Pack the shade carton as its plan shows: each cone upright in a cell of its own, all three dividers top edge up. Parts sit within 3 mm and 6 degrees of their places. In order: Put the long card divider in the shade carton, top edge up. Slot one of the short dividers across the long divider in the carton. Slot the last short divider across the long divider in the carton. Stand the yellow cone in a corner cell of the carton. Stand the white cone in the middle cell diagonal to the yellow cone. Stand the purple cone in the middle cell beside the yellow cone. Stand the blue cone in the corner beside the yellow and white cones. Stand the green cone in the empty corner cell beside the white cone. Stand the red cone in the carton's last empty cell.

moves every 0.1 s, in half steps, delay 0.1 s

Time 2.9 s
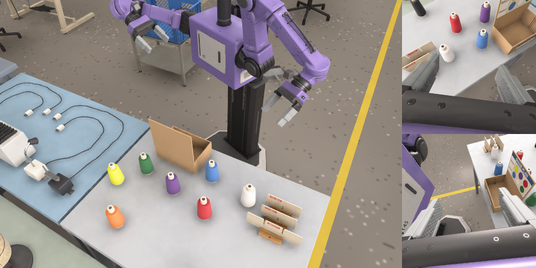C546 R449654528567552447439497421094e408657634 L550681443433564463468519593094e538603516

hold
B501500505
B504500517
B508500534
L502502498 B513501550
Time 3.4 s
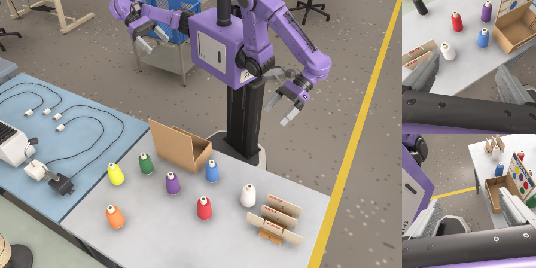C546 R450653524569552449442497418094e405657628 L555681444434564460464520591094e539603516

R501502494 B516501563
L504502497 B518501571
B518501574
R502498500 B518501574
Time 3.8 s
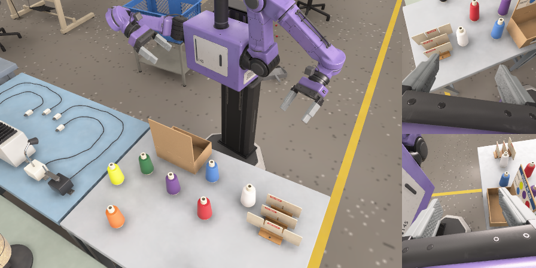C546 R457654505577552464459497409094e393657599 L575681446443564449447519583094e546603514

B516501568
B514501558
B511501544
R499500504 L498498502 B507500527
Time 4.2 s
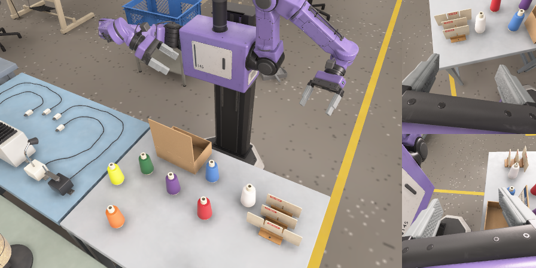C546 R467654490582552477475497403094e387657572 L593681452453564440434519573094e553603514

hold
R497500506 L496498501
hold
hold
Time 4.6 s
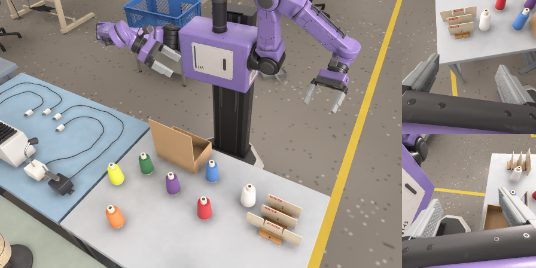C546 R468654489583552479477497403094e386657570 L594681453454564439433520571094e553603515

R500500498
hold
hold
hold
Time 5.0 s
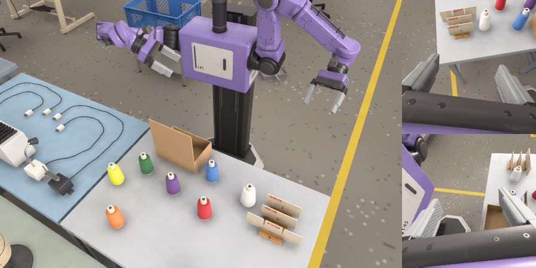C546 R468654489583552479477497403094e386657570 L594681453454564439433519572094e553603515

hold
L501502496
L505504487503498496500
L509510473505496493500e501502486
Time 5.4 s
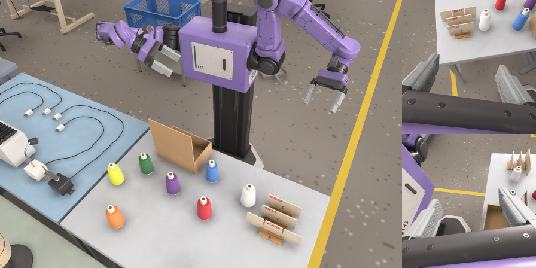C546 R468654489583552479477497403094e386657570 L594681452454565439433520571094e553603514

L514514460508494489500e502502480
L515520444509494485500e505504474
L517524428510492481500e502506466
L516528412510492478500e502510458
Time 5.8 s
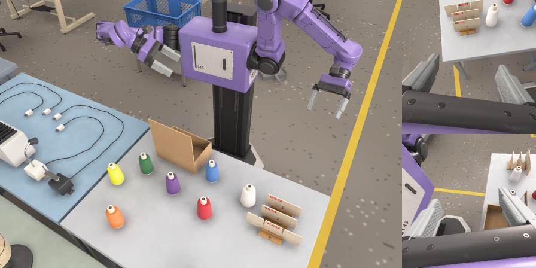C546 R468654489583552479477497403094e386657570 L597684444461571441432521570094e554604510

L513532395509490475500e501512451
L508538379507488473500e502514447
L499542365503486472500e501518441
L485546353499486471500e502522437
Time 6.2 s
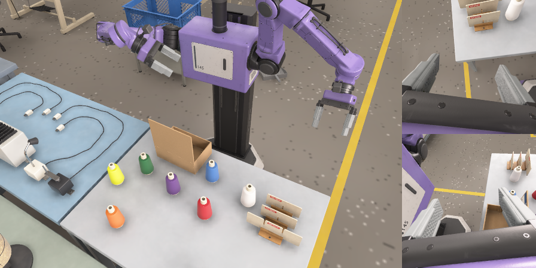C546 R468654489583552479477497403094e386657570 L598691425475579443431527567094e554606501

L468548342495486473500e502526435
L450548334491484474500e502530433
L432548331484482477500e502534433
L411546333479480482500e502538433
